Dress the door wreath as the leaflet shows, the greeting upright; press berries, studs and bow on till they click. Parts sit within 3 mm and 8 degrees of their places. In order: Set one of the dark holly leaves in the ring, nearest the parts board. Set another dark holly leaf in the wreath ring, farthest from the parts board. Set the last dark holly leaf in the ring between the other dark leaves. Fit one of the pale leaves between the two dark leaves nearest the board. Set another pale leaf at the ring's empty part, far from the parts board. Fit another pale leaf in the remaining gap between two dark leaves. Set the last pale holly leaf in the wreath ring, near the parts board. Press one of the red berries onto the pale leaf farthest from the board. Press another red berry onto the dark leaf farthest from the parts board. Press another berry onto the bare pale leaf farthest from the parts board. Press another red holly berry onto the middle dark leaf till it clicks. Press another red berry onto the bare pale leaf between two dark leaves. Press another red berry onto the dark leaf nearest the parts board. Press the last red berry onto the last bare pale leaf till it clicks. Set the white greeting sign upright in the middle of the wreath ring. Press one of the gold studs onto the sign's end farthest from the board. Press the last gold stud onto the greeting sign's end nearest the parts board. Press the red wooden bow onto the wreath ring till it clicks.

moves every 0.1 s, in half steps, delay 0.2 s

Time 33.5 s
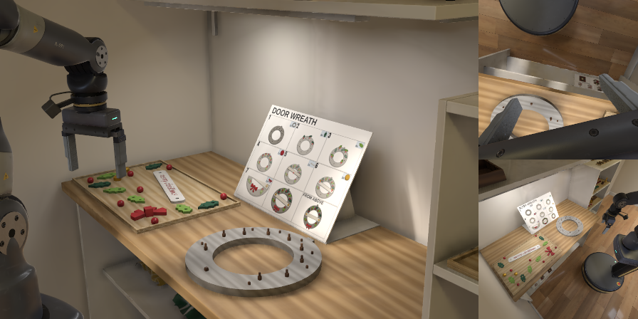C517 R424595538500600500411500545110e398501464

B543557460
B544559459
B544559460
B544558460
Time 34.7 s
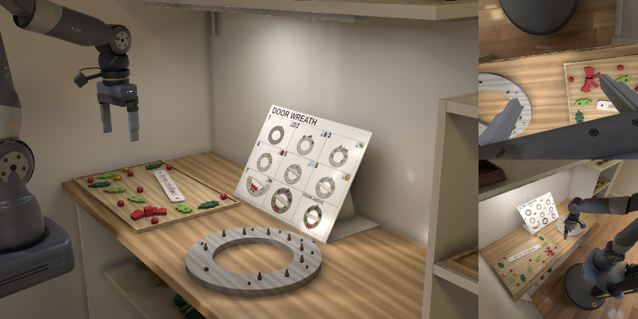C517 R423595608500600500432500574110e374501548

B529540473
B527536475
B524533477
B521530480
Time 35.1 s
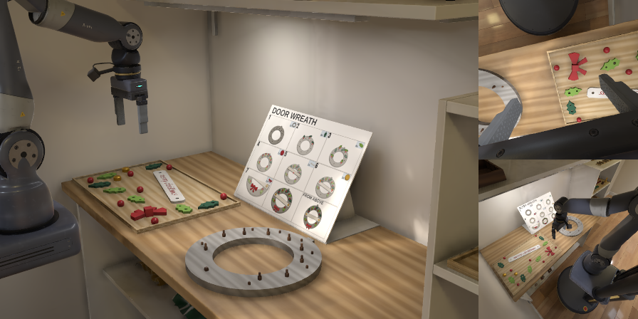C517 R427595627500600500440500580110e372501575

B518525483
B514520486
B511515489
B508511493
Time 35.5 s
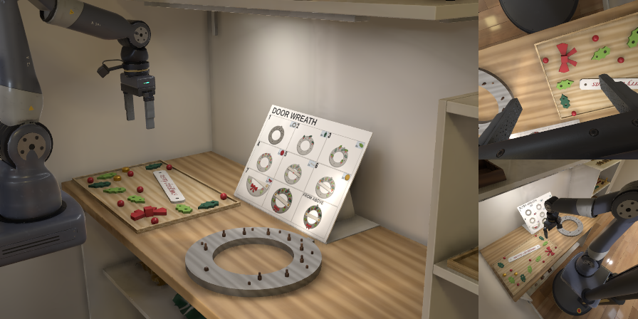C517 R431595637500600500444500583110e373501588

B504506496
hold
hold
hold
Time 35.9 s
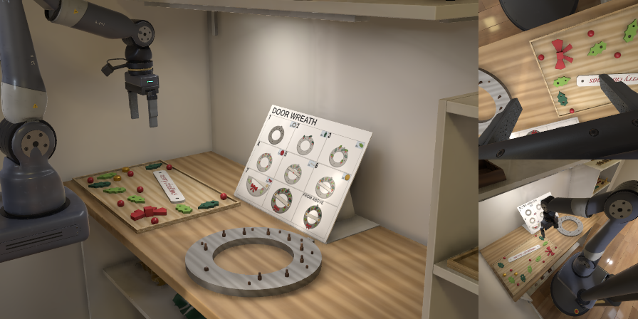C517 R431595639500600500446500584110e373501592

hold
R489500517500492500500
R476500535500482500500
R460500556500468500500
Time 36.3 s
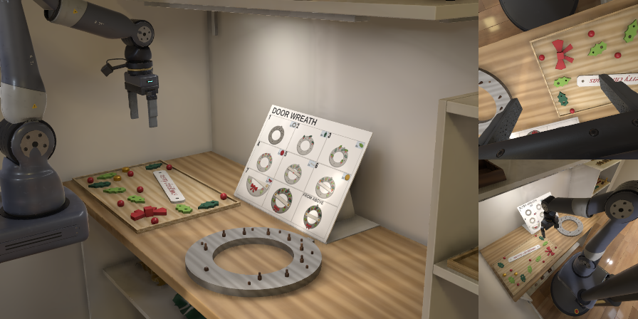C517 R431595639500600500445500584110e373501592

R447500572500454500460
R437500587500438500460
R432500596501426501460
R433500594501420501460
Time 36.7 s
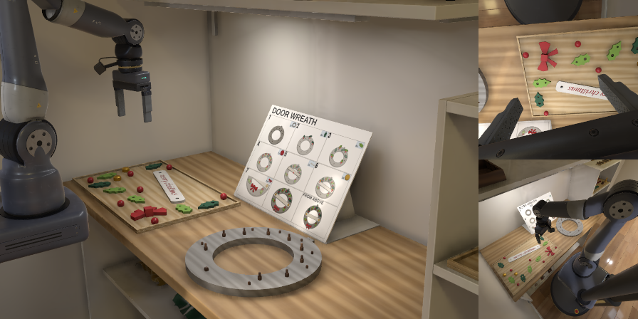C517 R422595653501600500424501565103e374501594

R439500589501418501463
R440500584501416501500
R443502582501416501500
R444512577501416501500
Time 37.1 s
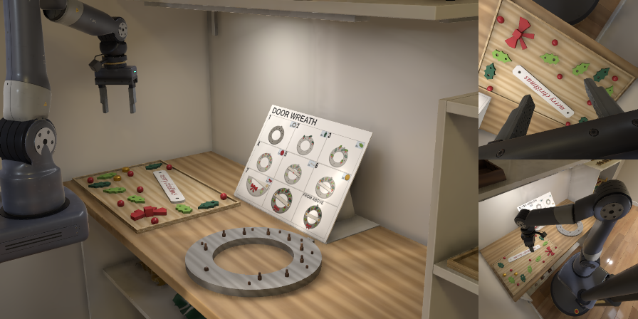C517 R406595676500600500400500502062e377502605

R449526573500418500500
R453544566500418500500
R459558558501418501500
R467572546501418501500
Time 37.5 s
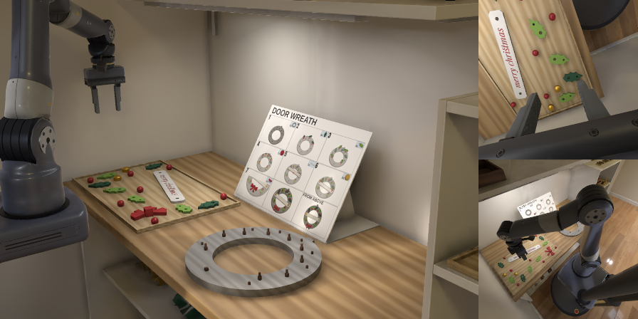C517 R395601692501600499419500442052e377506619

R471586537501418501500
R477598528501418501500
R483606523501418501500
R489606514500426500500
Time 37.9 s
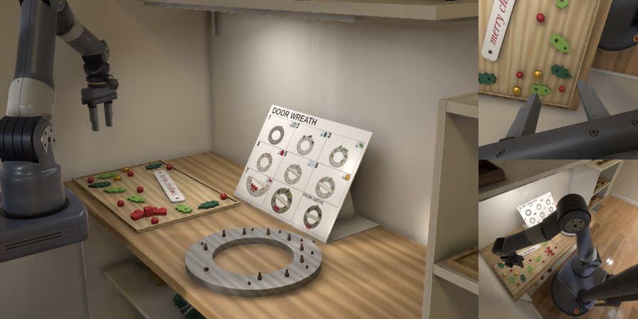C517 R389617701500600500460500408052e377510630

R493602507500436500500
R496592504501448501500
R497578503503462500500
R499558499501476499500
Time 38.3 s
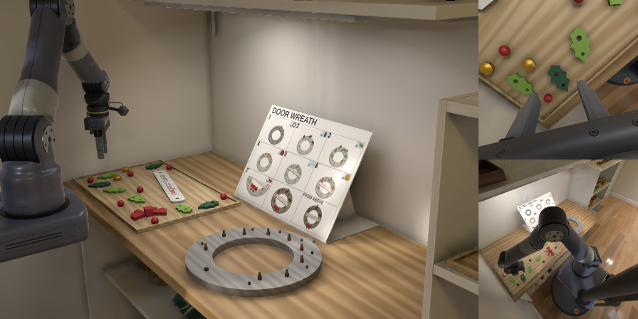C517 R386640704500600499512499401052e378520645

R500544497500488500500
R500530497501494501500
R500518500
R500510497
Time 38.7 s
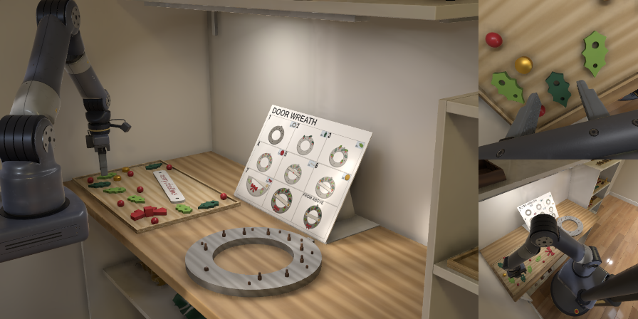C517 R386652705500600499528499404052e379527653

R501506499
hold
hold
hold
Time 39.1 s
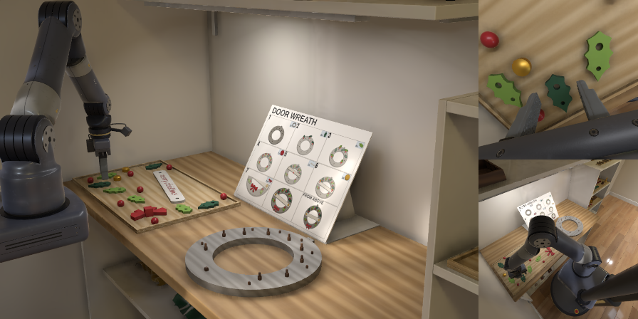C517 R386655705500600500529500404052e379529655

hold
hold
R499498496
hold
R500498497
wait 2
R494502497500498500500
R489506497500496500500
R487516499500496500500
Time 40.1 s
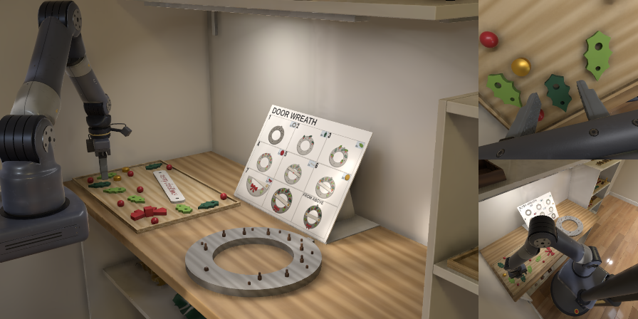C517 R386654704500600500529500404052e379529655

R489522497500496500500
R493524499
R496524499
R500518497
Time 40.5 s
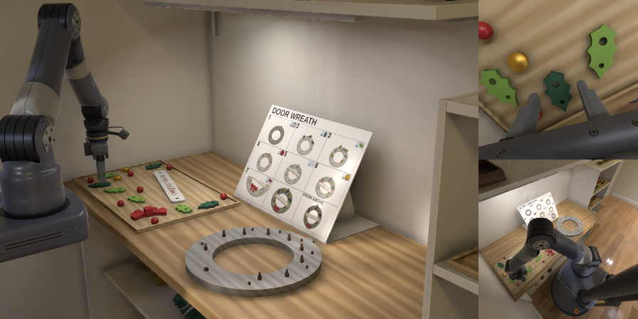C517 R383658704500600500532500405052e378530657

R501510499
hold
hold
R499500499500500500483
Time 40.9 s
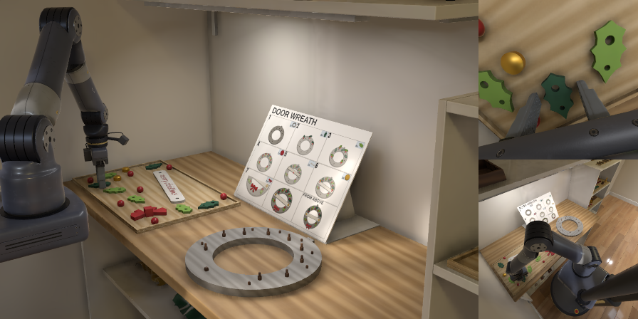C517 R383662704500600500532500405052e378533659

hold
R500498497
hold
hold
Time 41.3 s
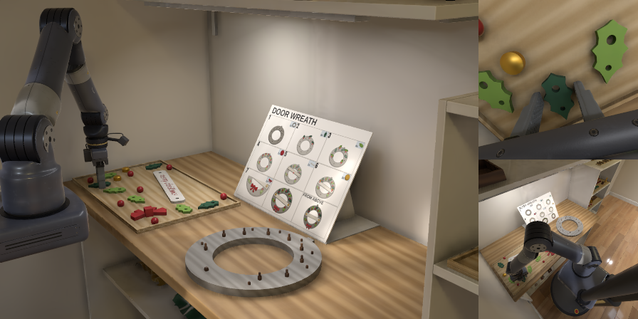C517 R383662704500600500532500405039e378533659

R501500499500500500495
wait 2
R499498499
R499494499
R500478497
R504458496500504500500
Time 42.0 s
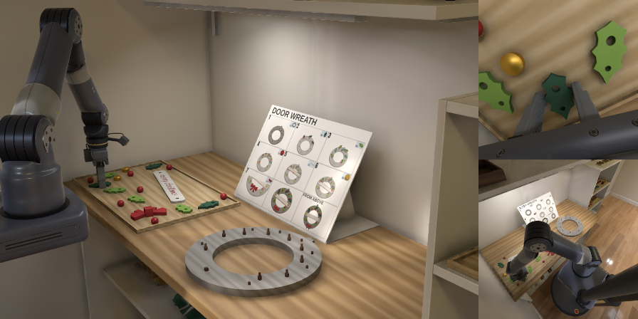C517 R383662704500600500532500405039e378533660

R513438487500514500500
R527428473500524500500
R554436447500536500500
R580454424500546500500
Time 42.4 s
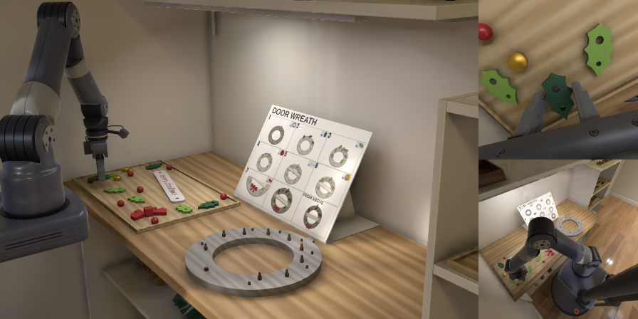C517 R385652702500600500525500403039e379525651

R595474411500556500500
R598490409499560499500
R597498407499564499500
R600498407499570499500
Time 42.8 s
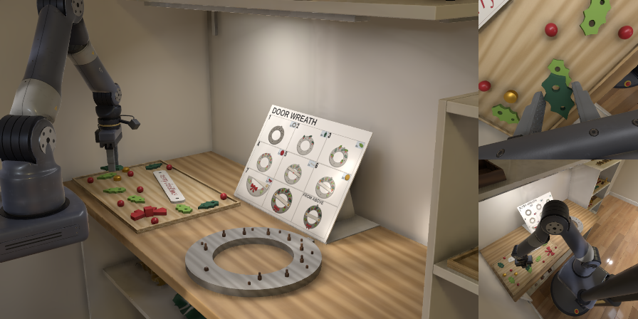C517 R400644689499600501494500400039e386518641

R600500407499574499500
R600500407499576499500
R597500407499576499500
R597500407499578499500
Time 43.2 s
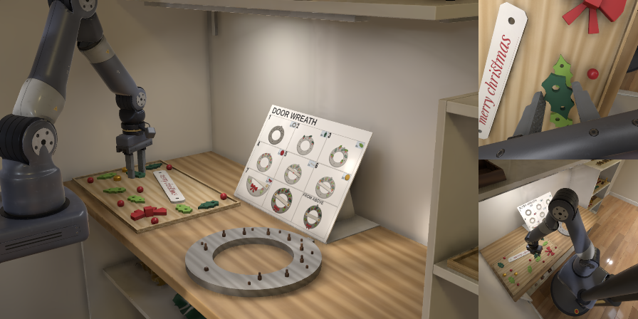C517 R421643669499600500445500416039e397515631

R598500406499580499500
R601500406499578499500
R600500407499576499500
R600500407499576499500
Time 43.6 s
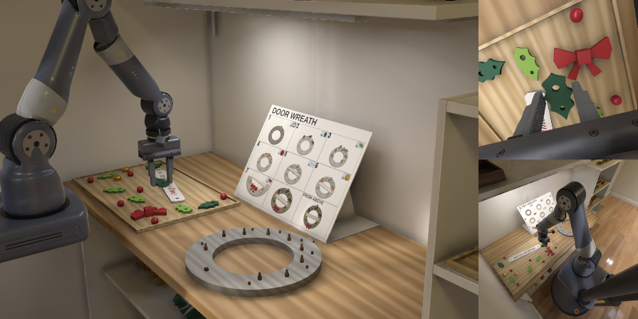C517 R442643649499600500408500461039e407514620

R600500407499574499500
R600502407499570499500
R598502409499564499500
R597502410499558499500
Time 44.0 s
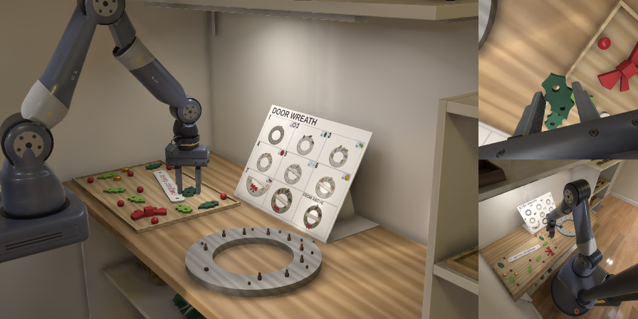C517 R463643629500600500401499517039e418517610

R588504416499550499500
R580508424499540499500
R567514437499530499500
R554518449500522500490
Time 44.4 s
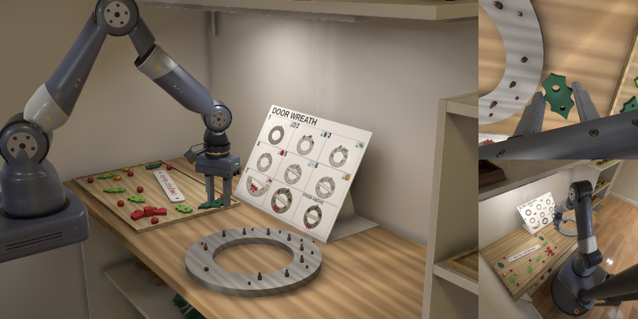C517 R483644610500600500418500557039e429523600

R538520462500514500500
R526520475
R513518487
R506516494
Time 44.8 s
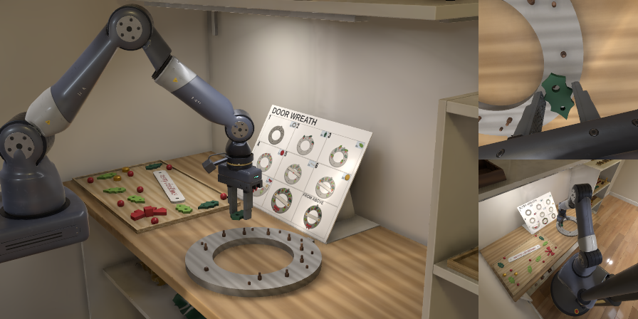C517 R497648598499600500430499571039e438531594

R501512499
R499506499
hold
R499500499
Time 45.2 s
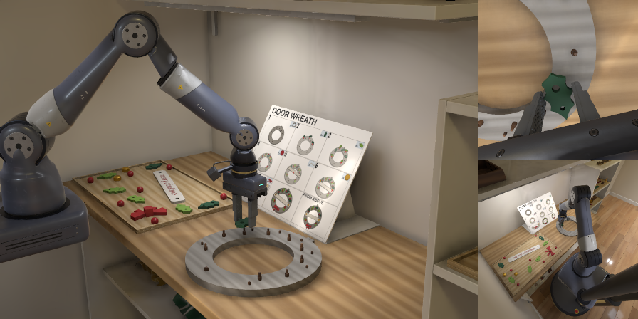C517 R498651597500600500430500571039e440533594

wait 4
R499498501
R497498503
hold
hold
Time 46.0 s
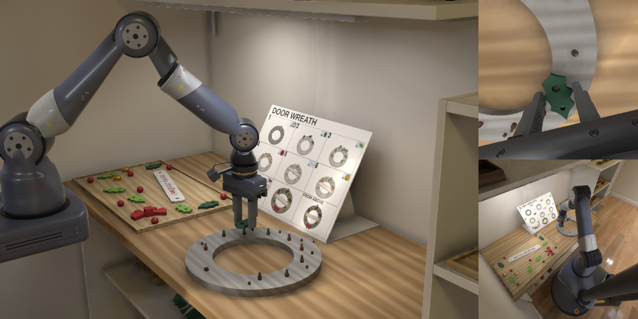C517 R498652597500600500430500571039e440533594

R499500499
hold
R500496503
R503492511
R504494516500498500500
R503502514
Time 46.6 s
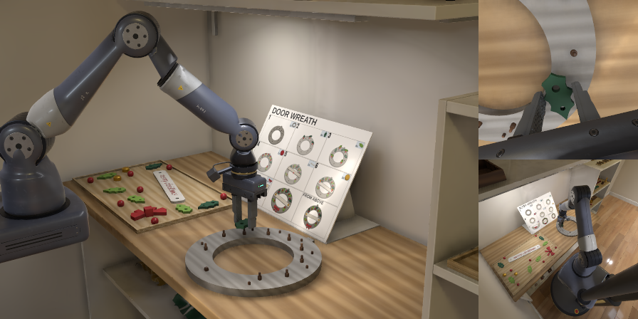C517 R498651597500600500430500571039e440533594

R501508510501498499500
R500508503
R499506499
R499502499
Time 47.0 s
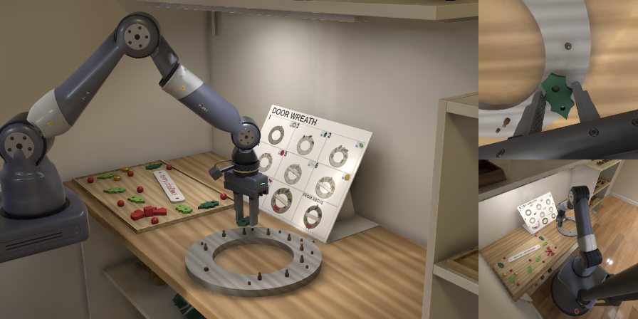C517 R499652600500600500429500570039e441534595

hold
hold
R499500501
R499504501
R499508501500498500500
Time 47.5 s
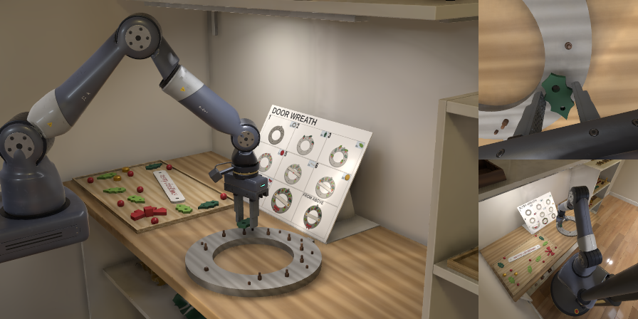C517 R499653600500600500429500570039e441534595

R500510500
R499510499
R499510499
R499510499
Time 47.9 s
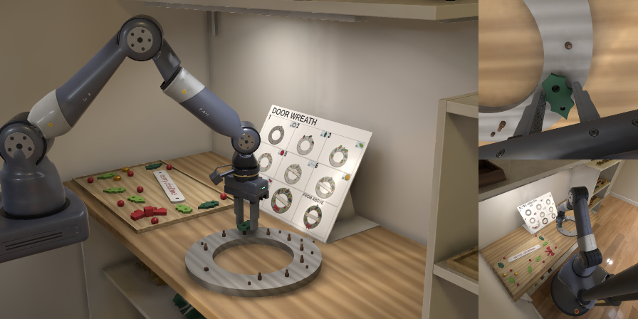C517 R499655600500600500428500570039e442535596

R499508499
R499508499
R499508501
R499506501
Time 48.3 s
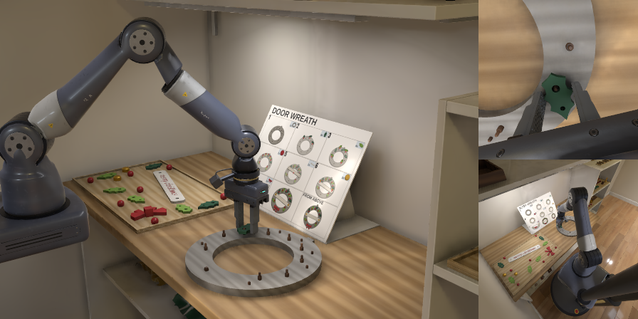C517 R499657600500600500428500570039e443537596

hold
R499500499
hold
hold
R499498499500500500510
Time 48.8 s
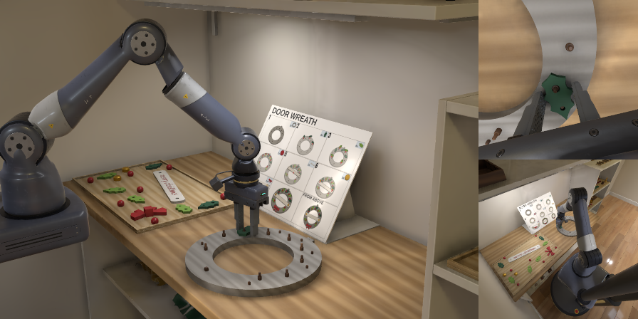C517 R499658600500600500428500570039e444538596

R497498500500500500507
hold
hold
hold
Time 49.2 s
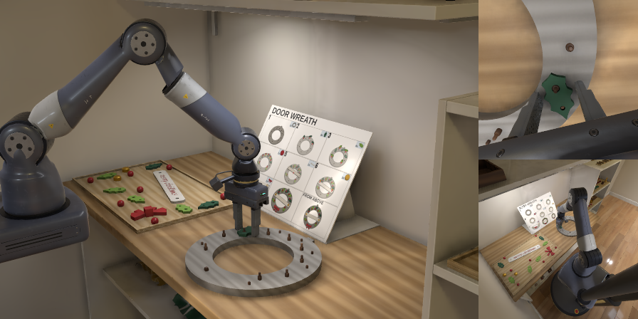C517 R499658600500600500428500570046e444538596

hold
R499482499
R499464501
R493446513500502500500
R483440531500504500500
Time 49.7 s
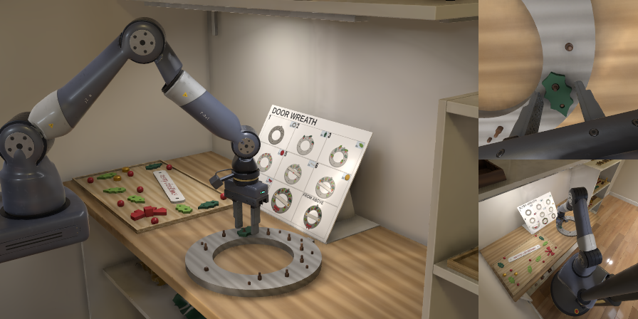C517 R499655601500600500428500570046e442535596

R470450561500506500500
R457468587500508500500
R451482602500510500500
R448492604500510500500
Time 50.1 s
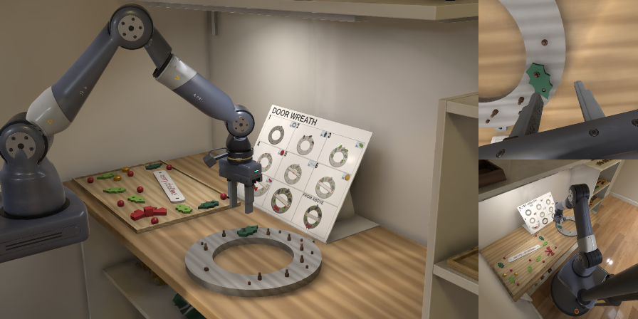C517 R494645610500600500431500572046e436529599

R448500604500510500500
R448502602500510500500
R453504594500510500500
R458508583501508501500
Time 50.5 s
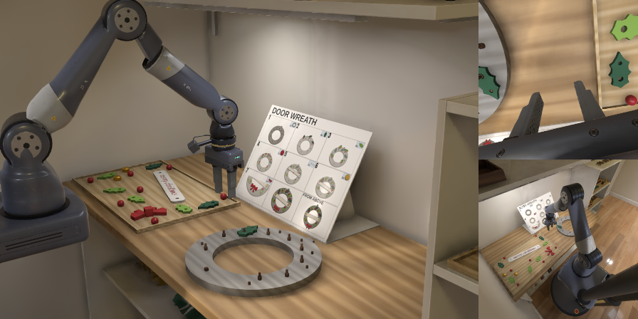C517 R482644636500600499437501578046e428525614

R466514568501506501500
R473518555
R479522538500502500500
R487524524
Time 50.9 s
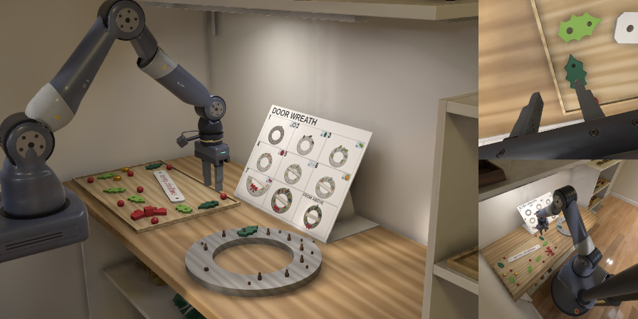C517 R475647652500600499441501581046e426527623

R494518511503502500500
R496514504
R497510500
R499506499
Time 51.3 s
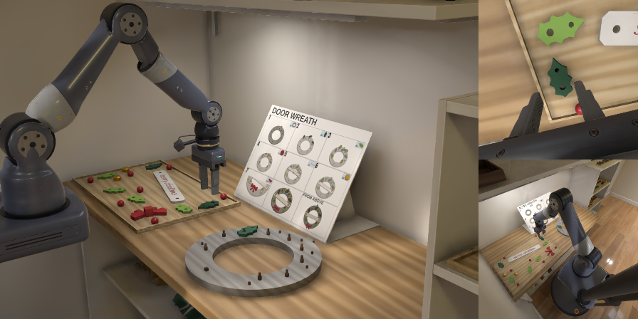C517 R473652655500600500442500582046e427530626

hold
hold
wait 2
R499504501
R497510503500498500500
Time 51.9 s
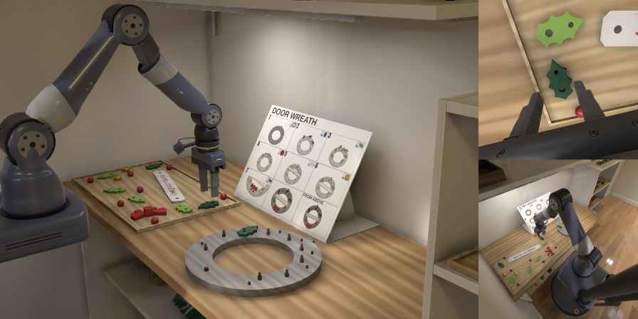C517 R473653655500600500442500582046e427530626

R497520503
R497528503
R499532501
R500528500
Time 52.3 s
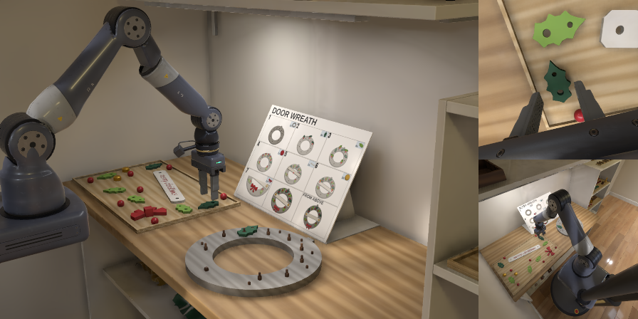C517 R472657656500600500441500581046e429533628

R499522499
R499512499
hold
R499500499
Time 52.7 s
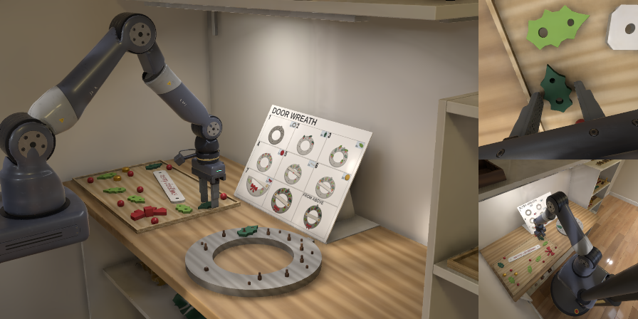C517 R473662656500600500441500581046e431536629

R499500499500498500490
hold
hold
hold
hold
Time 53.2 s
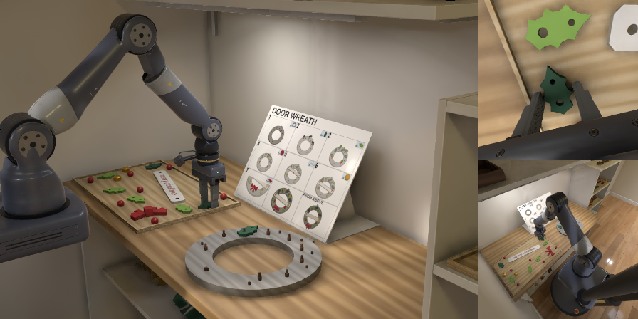C517 R472662656500600500441500581039e431536629

R499498499500502500495
hold
hold
R500478497500498500500
R501456496500496500500
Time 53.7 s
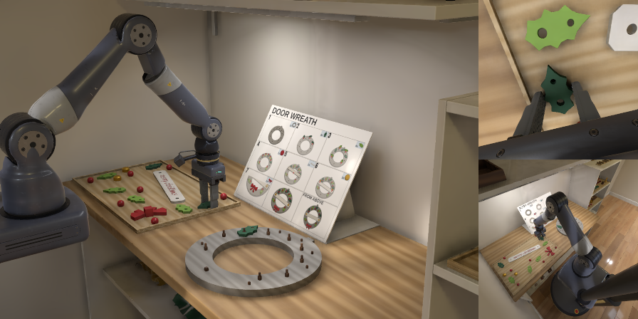C517 R472662656500600500441500581039e431536630

R509436483500492500500
R519426465500486500500
R539434431500476500500
R556454403500468500500
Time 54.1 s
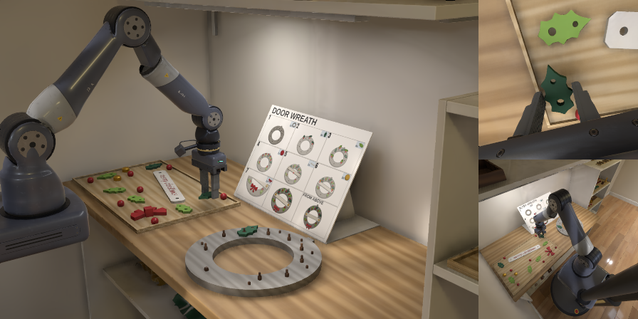C517 R475650653500600500436500577039e427529624

R566476387500462500500
R567492383499460499500
R567498380499456499500
R566500382500454500500
